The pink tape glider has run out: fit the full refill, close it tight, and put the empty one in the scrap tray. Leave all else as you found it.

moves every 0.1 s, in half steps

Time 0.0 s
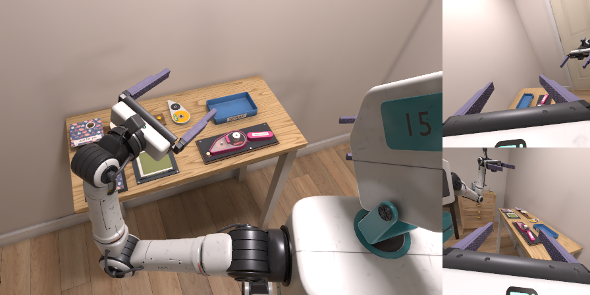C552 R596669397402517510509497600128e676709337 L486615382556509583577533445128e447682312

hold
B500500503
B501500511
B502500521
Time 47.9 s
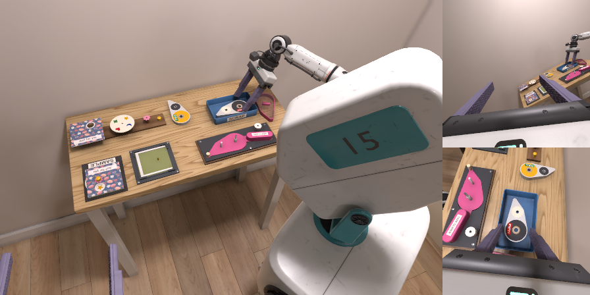C552 R526706471456588484467500594075e611655431 L443615291473509596592533522128e470682216

R488454498500508500500
R475452496500516500500
R462466492500526500500
R453484487498534502500
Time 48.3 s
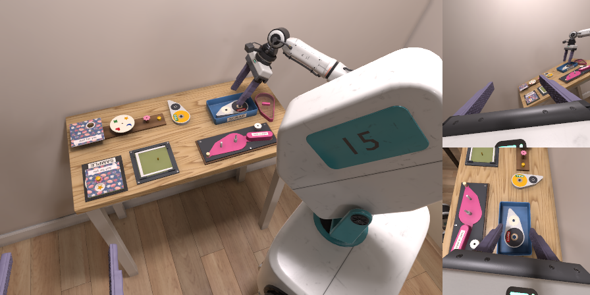C552 R520697470454588491481500598075e610651431 L443615291473509596592533522128e470682216

R449494488500536502500e496492501
R450494490500536502500e488486502
R447492488500536502500
R449494488500536502500
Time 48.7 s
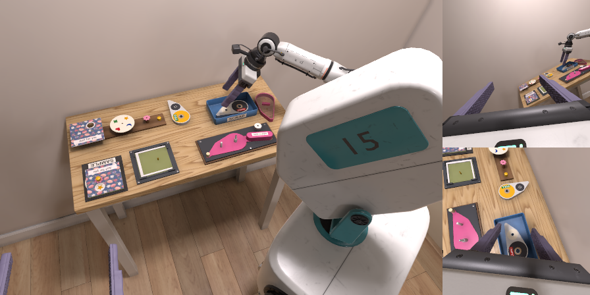C552 R509696467452588505509500600084e608649431 L443615291473509596592533522128e470682216

R450496490500536502500
R450496490500536502500
R451498487500538502500
R453500487500538502500
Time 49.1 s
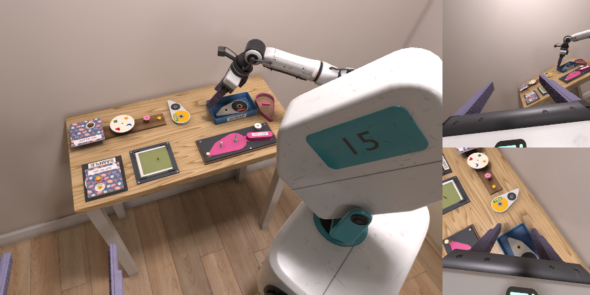C552 R498695464454587518536500593084e601647431 L443615291473509596592533522128e470682216

R452500489500536502500
R452500489500536502500
R453502487500538502500
R453504487500538502500
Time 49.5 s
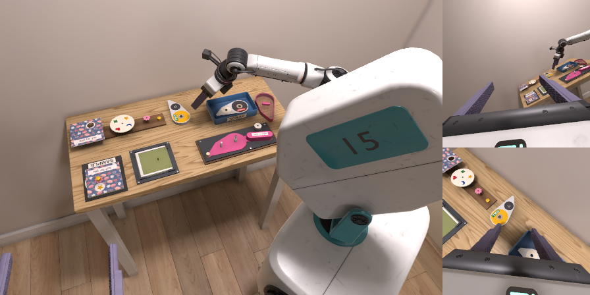C552 R487695462460586531561500579084e590645430 L443615291473509596592533522128e470682216

R454506489500536500500
R453506487502536500500
R453506487502536502500
R453506487500536502500
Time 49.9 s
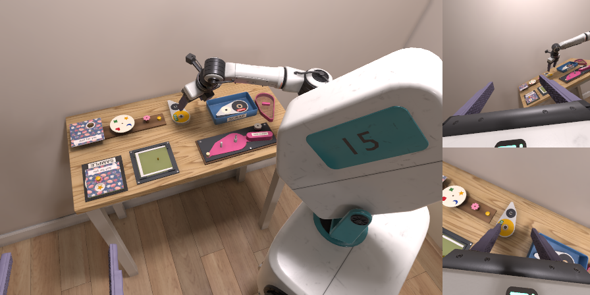C552 R477697459470586541580500560084e574644425 L443615291473509596592533522128e470682216

R456508489500536500500
R457510486502534500500
R470522491502524502500
R483536495502514502500
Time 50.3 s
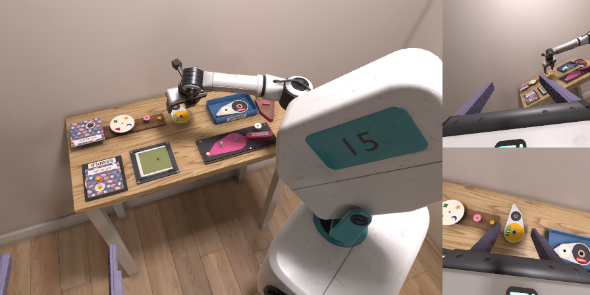C552 R469701457479586547591500541084e559645416 L443615291473509596592533522128e470682216

R494528499
hold
R500498500500500500500
hold
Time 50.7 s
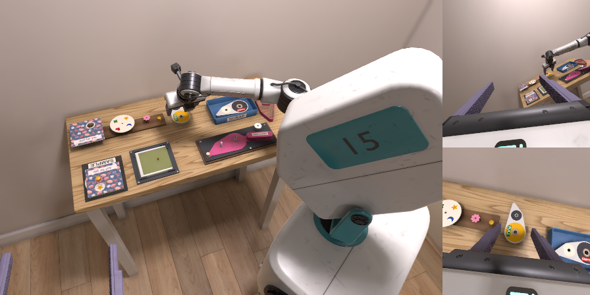C552 R469703456480585548592500539084e557646415 L443615291473509596592533522128e470682216

hold
hold
R500520498500500500494
R500540498
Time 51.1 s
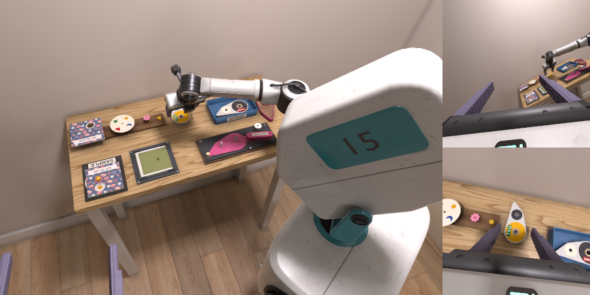C552 R469706456480586548592500539084e557647415 L443615291473509596592533522128e470682216

R502548498500498500500
R500538500
R500524500
hold
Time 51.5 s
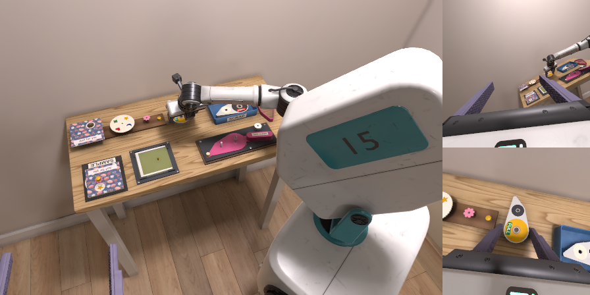C552 R469713456479585548592500540078e557651415 L443615291473509596592533522128e470682216

hold
R500498500500500500493
hold
R500500500500500500493
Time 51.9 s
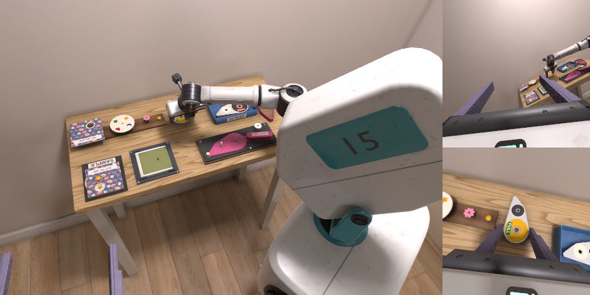C552 R469713456479585548592500540069e557651415 L443615291473509596592533522128e470682216

hold
hold
hold
R500484500500500500493
R500466500500500500504
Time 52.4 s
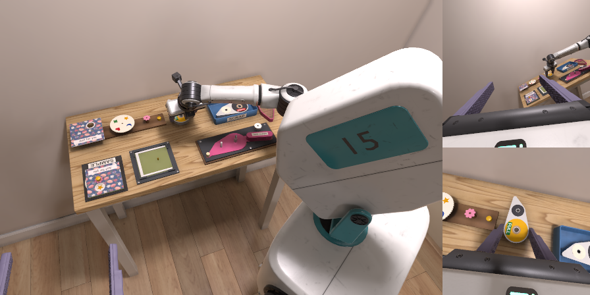C552 R469710456479585548592500540068e557651415 L443615291473509596592533522128e470682216

R500454500
R502454500
R506446497500496500500
R511442494500488500500
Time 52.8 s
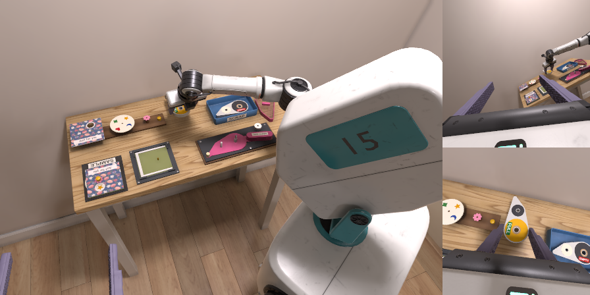C552 R469699455478585547590500543069e558645416 L443615291473509596592533522128e470682216

R522458488500478500500
R532480483500470500500
R537490480498466500500
R537494478498466500500
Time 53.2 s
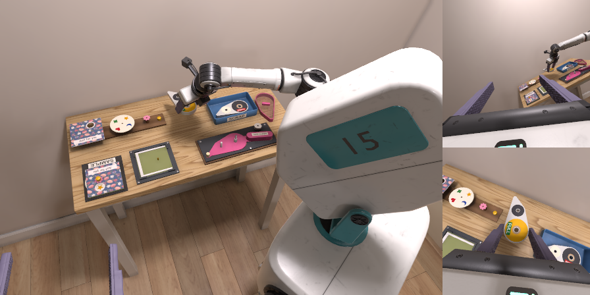C552 R475695452469585542580500559069e571643423 L443615291473509596592533522128e470682216

R537496476500466500500
R539496476500466500500e564498522
R539496478498464498500e566498518
R539496478498464498500
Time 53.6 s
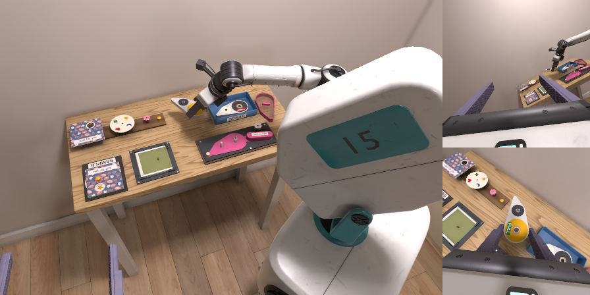C552 R485693447458585530559500581069e586643429 L443615291473509596592533522128e470682216

R539498478500464500500
R539498476500466500500
R539498476500466500500
R539500476500464500500
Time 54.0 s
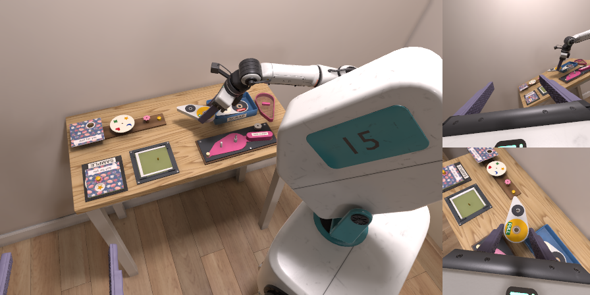C552 R494693441451585519535500594069e599645431 L443615291473509596592533522128e470682216

R541500477500464500500
R541502477498466500500
R541504475498466498500
R541504475500464498500
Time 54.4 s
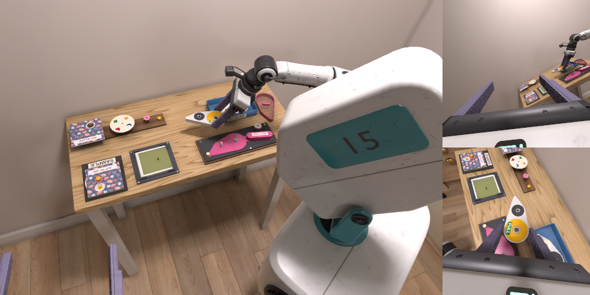C552 R503694436448585504509500600069e611647431 L443615291473509596592533522128e470682216

R541504475500464500500
R543506475500464500500
R543506475500464500500
R543504475500464500500
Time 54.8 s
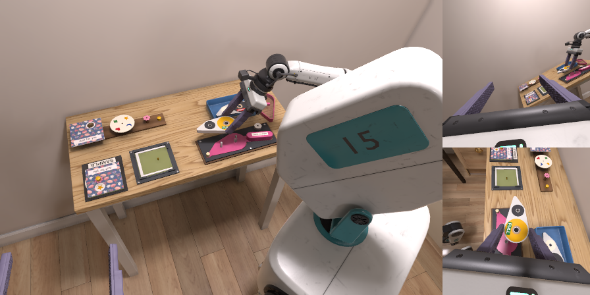C552 R512695431448585490482500598069e619650430 L443615291473509596592533522128e470682216

R543506477500466500500
R539508478500468500500
R530520483500476498500
R519530491500484498500
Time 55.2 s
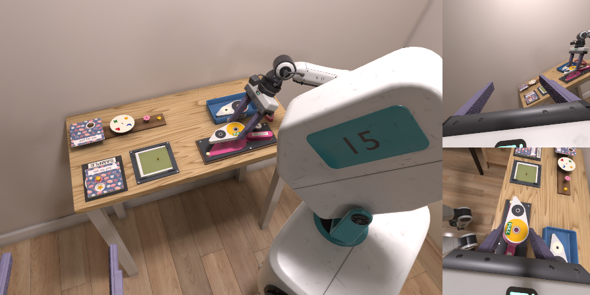C552 R520698426452585480462500592069e625651428 L443615291473509596592533522128e470682216

R508522497
R502508500
R500500500500500500500
hold
hold
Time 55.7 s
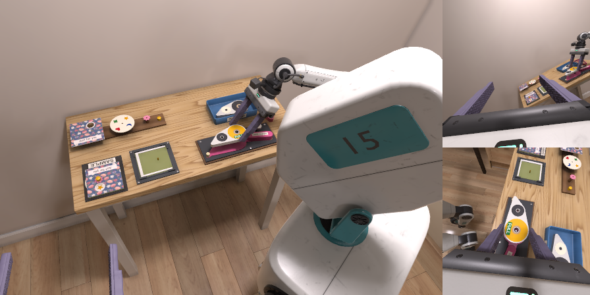C552 R520700426453585479460500592069e626652428 L443615291473509596592533522128e470682216

R498512500
R498524500e502498502
R500530500
R500526500
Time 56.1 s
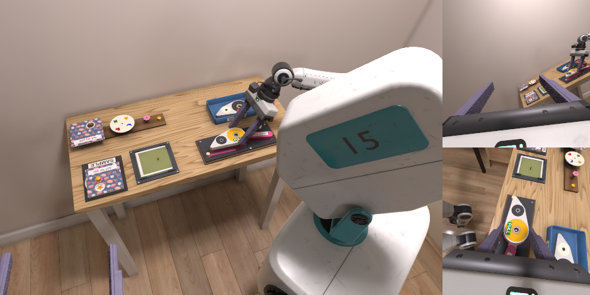C552 R520705426452585479460500592069e626652428 L443615291473509596592533522128e470682216

R500528500
R500526500
R500518500
R500510500
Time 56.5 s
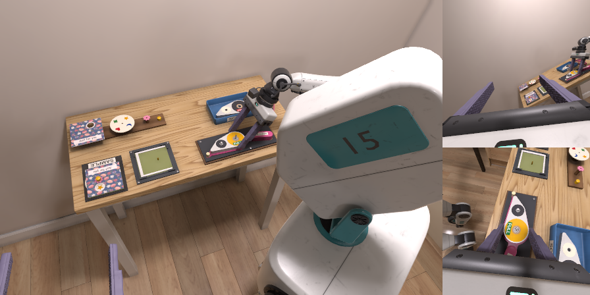C552 R520710426452585479460500592069e626654428 L443615291473509596592533522128e470682216

hold
R500502500
hold
hold
R500502500500500500513
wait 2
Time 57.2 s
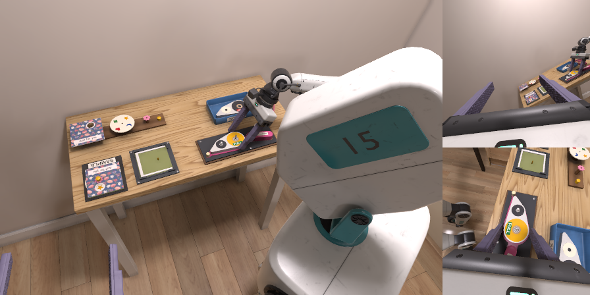C552 R520710426453586479460500592082e626654428 L443615291473509596592533522128e470682216

hold
hold
hold
R500476500
R500450502500500500460
